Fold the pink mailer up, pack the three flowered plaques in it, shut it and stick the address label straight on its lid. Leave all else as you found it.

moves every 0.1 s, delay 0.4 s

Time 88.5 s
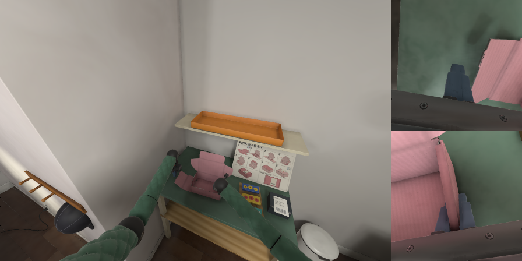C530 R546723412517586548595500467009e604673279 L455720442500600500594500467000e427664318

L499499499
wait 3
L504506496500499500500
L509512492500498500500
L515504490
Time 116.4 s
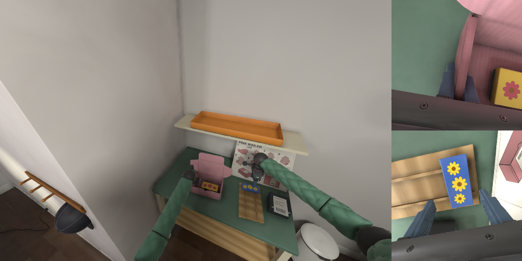C530 R598702413498600504525497597073e645634293 L495723430516585549595500468009e437683286

R498498499
hold
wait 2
R498516500499501499500
R497533501498503497500
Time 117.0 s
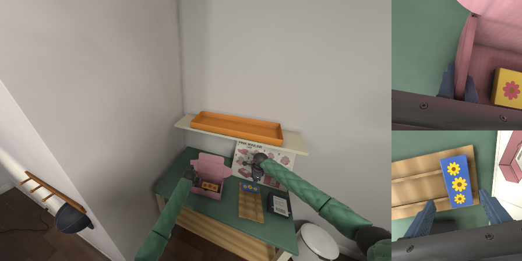C530 R598702413498600504525497597073e645634293 L495723430516585549595500468009e437683286

R496538501498503497500
R497528501
R499522500499501499500
R499518499
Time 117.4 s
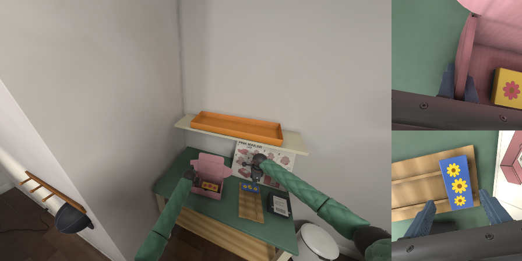C530 R598706414499600503526498596073e644635294 L495723430516586549595500468009e438683286

R499510499
hold
hold
R500498499501500500495
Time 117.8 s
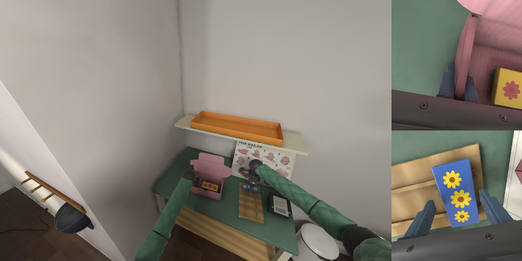C530 R597719414502600500529499596073e638640296 L495723430516585549595500469009e438683286

hold
hold
R499499500500500500495
hold
R499498499500500500495
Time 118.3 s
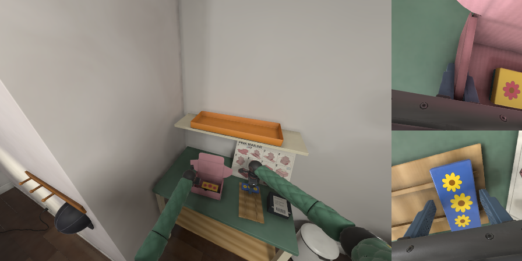C530 R597721414502600501529499596073e637640296 L495723430516586549595500468009e438683286

hold
R499498499500500500495
hold
R499498499500500500495
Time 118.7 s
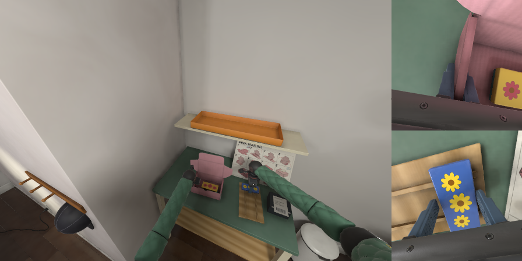C530 R597721414502600501529499596063e637641296 L495723430516586549595500468009e438683286

hold
hold
R498477499
R497456498
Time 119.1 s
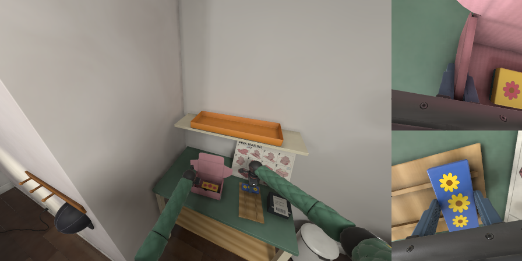C530 R597721414501600501529499596055e637641296 L495723430516585549595500468009e438683286

R493447495
R484453490
R473467482e503495503
R462481476499501500500
R455491473
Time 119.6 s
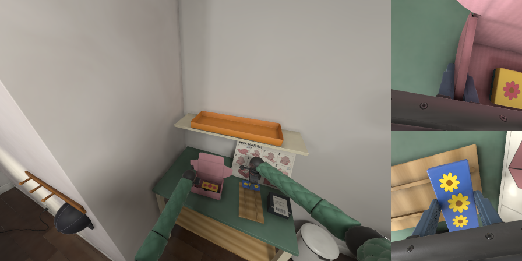C530 R597710413501600501529498596055e640638295 L495723430516585549595500469009e438683285

R453494476499501501500
R451497488
R448500500
R448502510499501500500
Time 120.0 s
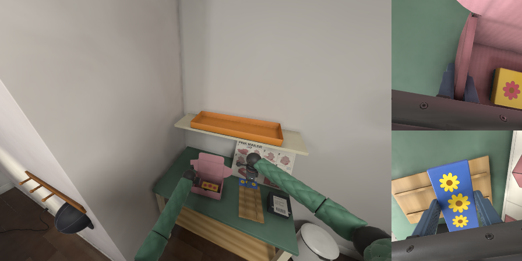C530 R585698406502600501530499595055e643636294 L495723430516586549595500468009e438683286

R448502515
R450503517
R450503516
R451503516501501500500
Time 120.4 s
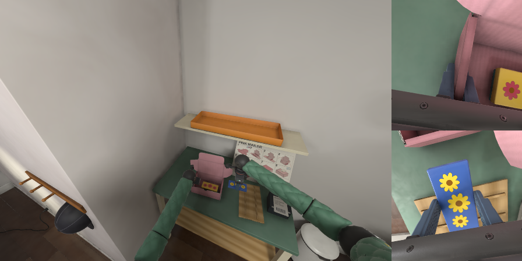C530 R564698403501600500530500595055e636640297 L495723430516586549595500469009e438683286

R450502516
R451503516
R455502515
R470501509
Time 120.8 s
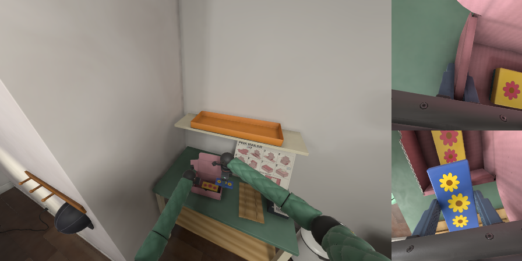C530 R544700410501600499531500595055e621644307 L495723430516586549595500469009e438683285

R488499502500500501500
hold
hold
hold
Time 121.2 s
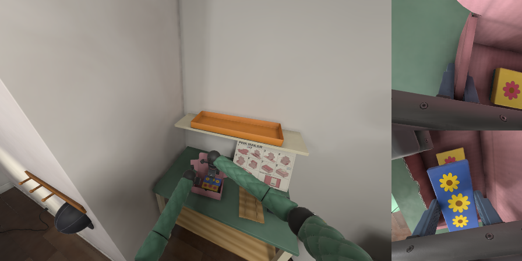C530 R525701417501600500532500595055e604646316 L496723430516586549595500469009e439683285

R499499499
hold
R499499499
hold
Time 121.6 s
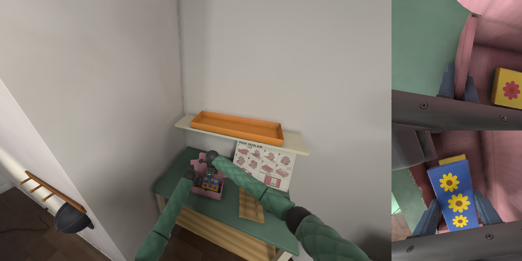C530 R524701417500600500532500595055e602646317 L496723430516586549595500469009e438683285

hold
R499522499500500500490
R499543499
R499543498
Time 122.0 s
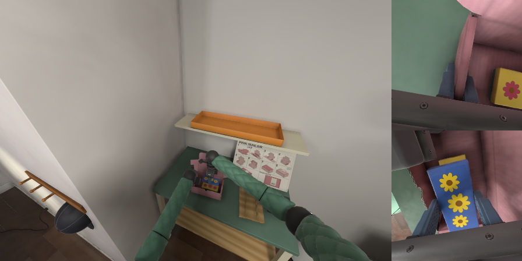C530 R524702417500600499532501595055e602646317 L496723430516586549595500469009e439683285

R500528499
R500512499
R499504498501500500513
hold
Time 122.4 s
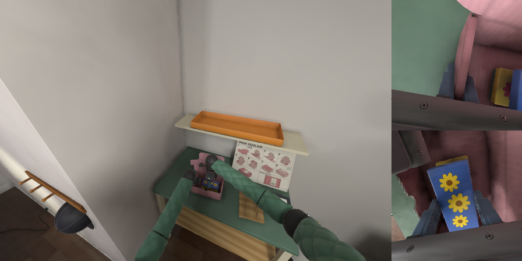C530 R524713417500600499532501595055e600648316 L496723430516586549595500469009e439683286

hold
hold
hold
hold
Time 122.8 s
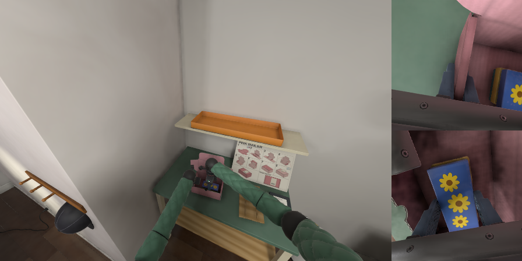C530 R524718417500600500532500595065e598650316 L496723430516586549595500469009e439683286

hold
hold
hold
R500498500
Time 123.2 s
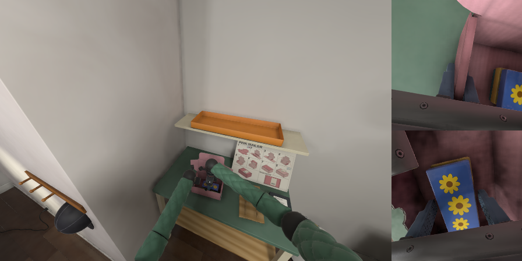C530 R524719417500600500532500595068e598650315 L496723430516586549595500469009e439683285

hold
hold
R499498499
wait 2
R499488499 L499499500502500499523
R499477499 L498493499501501500500
R500471500e502489510 L495475492498503502500
R500471499 L493455485495506505500
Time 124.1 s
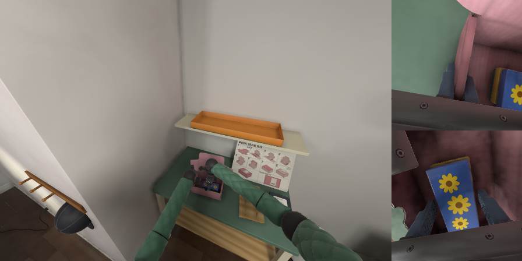C530 R524719417500600500532500595068e598650315 L496723430516586549595500469009e439683285

R502471498 L489449483493509506500
R503472497500500500466 L486453488493512505500
R507474497500500501500 L485463495496515501500
R510476496500500502500 L484473502499518498500
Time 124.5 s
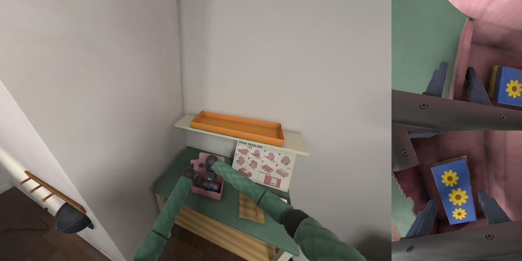C530 R524709416500600500532500595068e601647316 L494714427515588545593502465032e436683286

R515479494500500503500 L482478506500520497500
R516481494501500504500 L481480508500520497500
R518483493501500504500 L481481508500520496500
R520483493501500504500 L481480509500520496500
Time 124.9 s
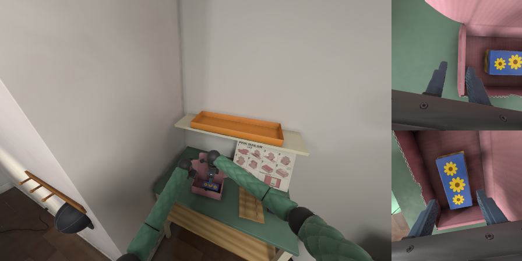C530 R526699416499600501532500595053e605645316 L489700424519591537586503449032e430681290

R520483493501501504500 L484481509501519496500
R519483493501500504500 L488483510501519496503
R520484493501500504500 L493486511500519497500
R520484492501500504500 L496488512500520497500
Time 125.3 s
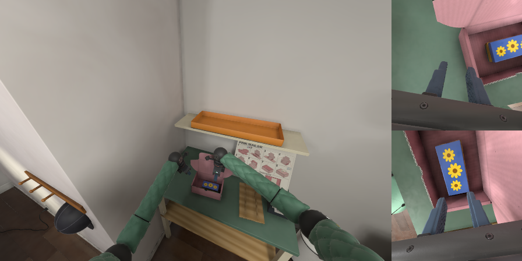C530 R534692413494600502532500595034e613644312 L482692428534589530568499426032e418676297

R520484493501500504500 L500491512501520496500
R520483494501500504500 L502492512501519496500e506482528
R520484498501500504500 L504492512501519497500e510480530
R521486502501500505500 L507493512501519497500
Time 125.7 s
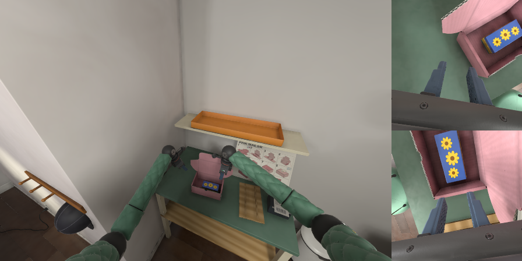C530 R543684410487599504532501595034e624643306 L478686433546587518541497409035e410668308

R520490508502500506500 L508493513500520496500
R519493512502500506500 L508494514500520496500
R516497516502500506500 L508494514501519497500
R515498520502500506500 L507494513501519497500
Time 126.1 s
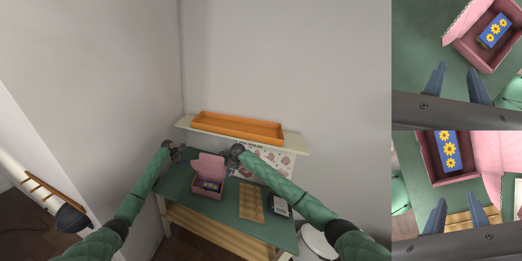C530 R551679410482598505532501595034e630641302 L479684438553585506517497402035e411664315

R513499520502500506500 L507493513501519497500
R512499519502501505500 L507494512501518497500
R507499511501501503500 L504495507501511498500
L501497502500504499500
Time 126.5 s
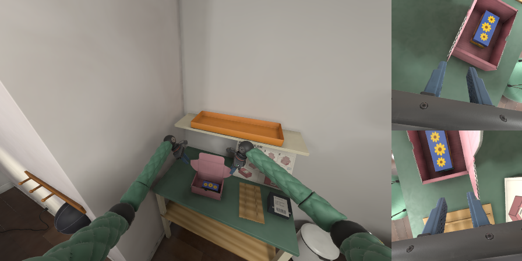C530 R558677415473596508532501595034e633640300 L483682444557582491488497401035e414654326

L498498498
hold
hold
hold
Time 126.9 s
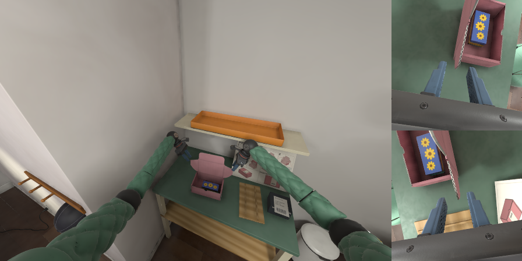C530 R563678422467594509532502595034e632639301 L485681448556580479467498405035e419644336

R495509501500499500500 L505508496500499500500
R490518502 L511516493
R489522502 L513519492500499500500
R491518501 L511515494
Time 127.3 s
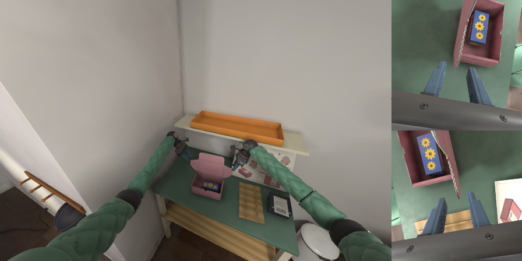C530 R563677422467594509533502595034e633639301 L485680448557580479468498405035e420644337

R494511499 L507509495
hold
hold
R499497499500500500466 L498498499500500500465
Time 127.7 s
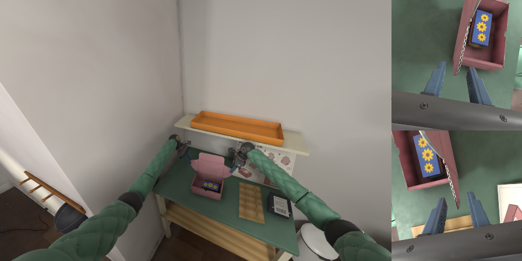C530 R560685423467594509532502595034e629642301 L489687446557580480469498405035e422646335

hold
hold
hold
hold
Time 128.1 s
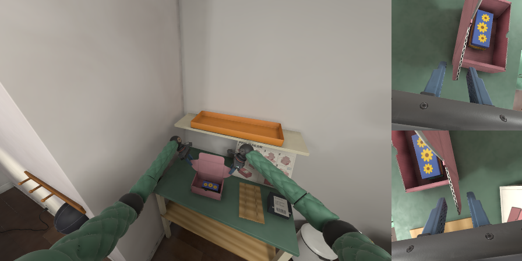C530 R559687423467594509532502595034e628643301 L491689445557580480469498405035e423647334

hold
hold
hold
L499497498
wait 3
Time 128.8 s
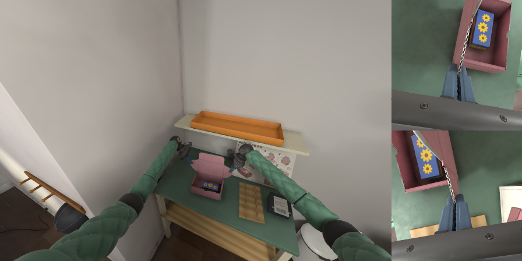C530 R559687423467594509532502595002e628643302 L491689446557580480469498405002e423647334

R497498495500508499500 L498498495500492500500
R496498492500516499500 L498498492500484500500
R495499490500520499500 L497498490500480500500
R495498491500520500500 L498497490500480500500
R494499493499520499500 L499498491500480500500
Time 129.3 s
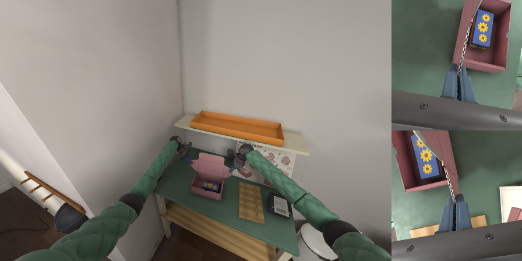C530 R559687423467594509532502595002e628643301 L491688445556580480469498405002e423647334

R494499494499520499500 L500500491500480499500
R493500494499520499500 L500500492500480500500
R492499494500520499500 L501499492500480500500
R492499494500520500500 L502498491500480500500
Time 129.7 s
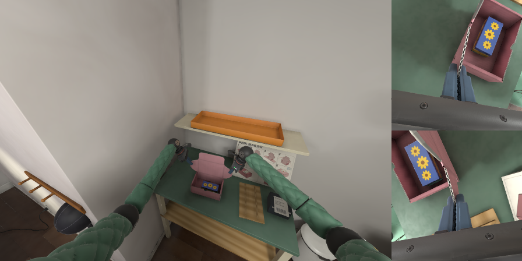C530 R558686420471594517555502584002e629646296 L490688442559581495494498400002e419657324

R492499494500520500500 L502498491500481500500
R492498495499520499500 L503498491500481500500e513514483
R491499495499520499500 L503499492500480500500e516514483
R491499496500519499500 L504499492500481500500e517512484
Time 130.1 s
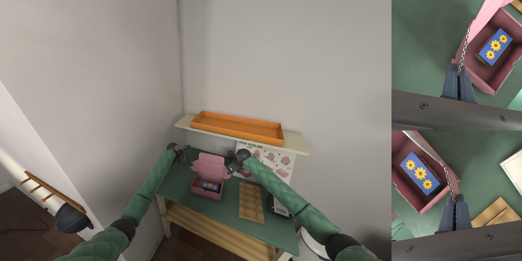C530 R555687418478594525577502564002e627651293 L490688440558581513523498403002e417665314

R491499497500519499500 L504499492500481500500
R490499498500520500500 L505499493500480500500
R491499498500520500500 L506499493500481500500
R490498498500519499500 L506498493500481500500
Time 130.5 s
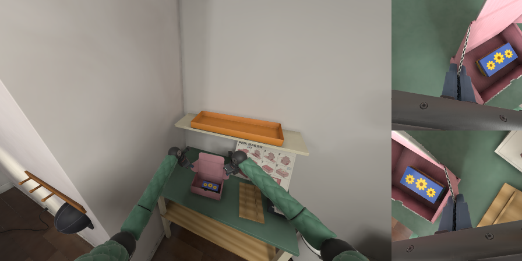C530 R553686416486595530592501539002e623655292 L492688437551581529550499414002e420672305

R490498499500519499500 L506499493500481500500
R490499500500519500500 L506499495500481500500
R491499501500519500500 L507499495500481500500
R491499501500519499500e476504511 L508499495500481500500
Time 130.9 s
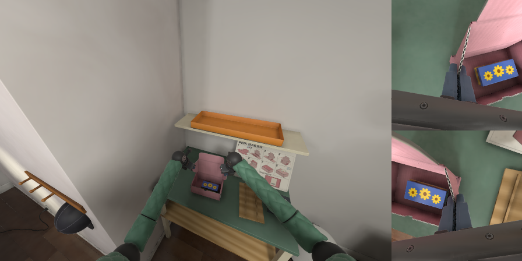C530 R549687416496595532599501511002e616660292 L494688434540581542573500432002e427678297

R491499500501518499500e478503510 L507499495501482499500
R492502496507512498500 L503502492507489497500
R494505490514504496500 L499505489514497495500
R494508486517500494500 L496507487518500494500
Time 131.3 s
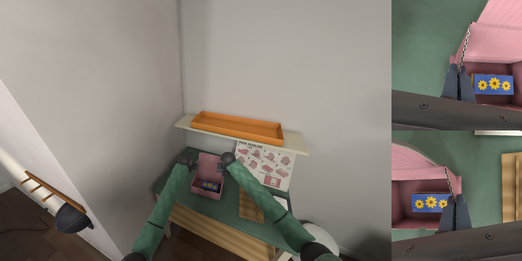C530 R546686416506595532598500482002e607663293 L496688432526581552590500456002e437681291

R494508486518500494500 L496508487518500494500
R495510488518500494500 L496510489518500494500
R495512489518499494500 L496511490518500494500
R496512491518499494500 L497511491518500494500
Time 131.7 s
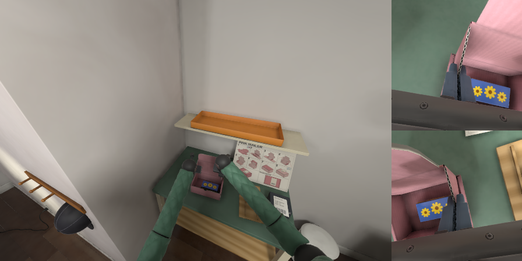C530 R543688414515591539594500465002e604667290 L497690429519575564596500472002e442685281

R496513491517500494500e504507480 L497512492518500494500
R496514491518500494500e502507481 L497513492518500494500
R496513492517500494500e500507482 L498511493517500495500
R497508494510499496500e498506489 L498507494510500497500
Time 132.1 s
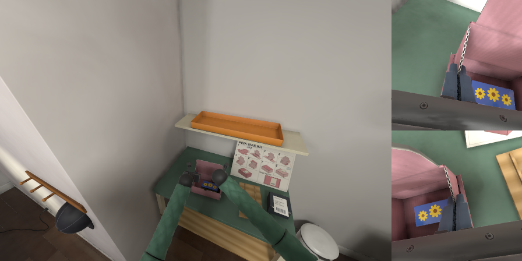C530 R542693410523574564594501465002e608672277 L496694426525551582596499471002e437691263

R498503497504500499500e498502498 L499502497504500499500
Re499500503
hold
R499499499500499500518
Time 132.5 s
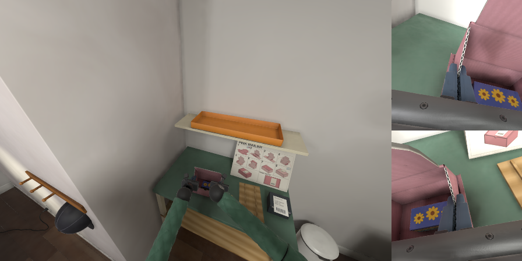C530 R541698408528556578594502465002e609675271 L495699423528529591596498471002e437692254

hold
hold
R499499499500500500500
R499497497
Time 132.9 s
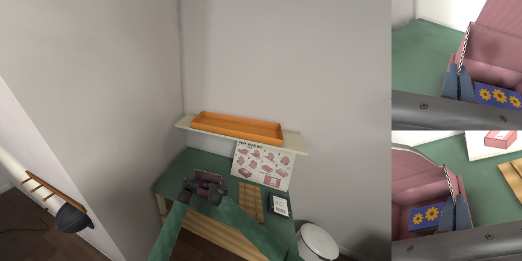C530 R540698407528553580594502465002e609675270 L495700423528526592596498471002e437692253

R500488485498498498500
R502478472497495496500
R508476470495491493500
R515480475492487490500e538479500
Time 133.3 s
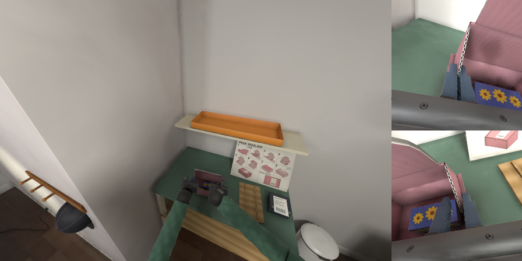C530 R540698407528553580594502466020e609675270 L495700423529526592596498471002e437692253

R520482481491486489500e543473504
R520483484491485489540
R516482488490485489540
R510481494490485489540
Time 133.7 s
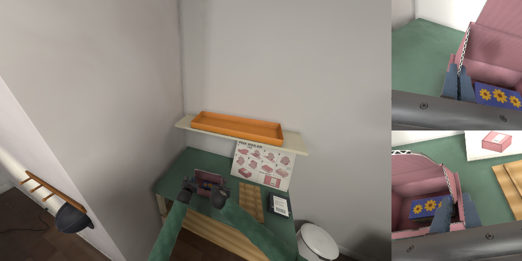C530 R542692398525555580596496472020e617673266 L495700423529526592596498471002e437692253

R505479501491486489531
R500479505491486489500
R495479509491486489500
R495477512490485489500
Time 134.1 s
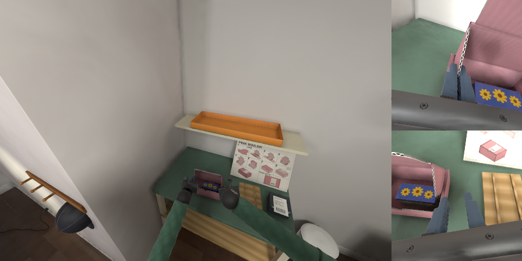C530 R549686391518562576597478495037e633662267 L495700423529526592596498471002e436692253

R494478513490485489500
R493478513491485490500e502476534
R492479512491486490500
R491480512491486489500
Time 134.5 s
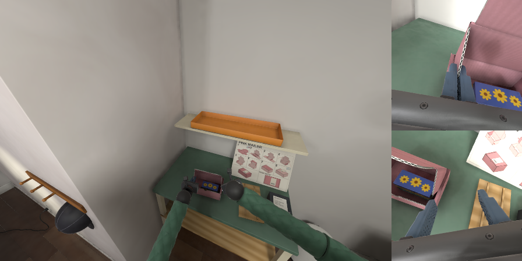C530 R550677393513569571591464518068e640652276 L495700423529526592596498471002e436692253

R487482515491486489500
R483485517491485489500
R476490521491486490500
R470495523491486489500
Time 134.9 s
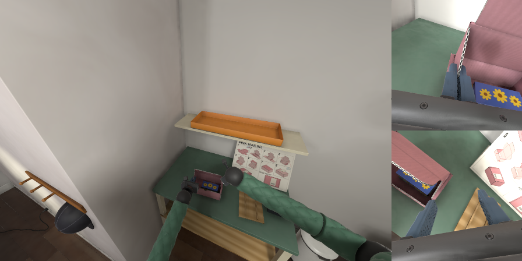C530 R548669399510577564578455542068e641643289 L495700423529526592596498471002e436692253

R467498525491486489500
R465501526491485490500
R463502527492486490500
R466503524493487490500 L499498498
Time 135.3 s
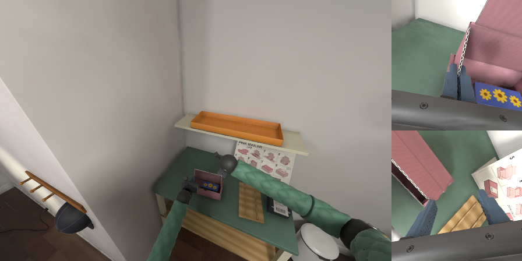C530 R541663406510583555560451563068e636636303 L495700423529526592596498471002e436692253

R477503507496492494500
R489506492
R497506487500500500500
hold
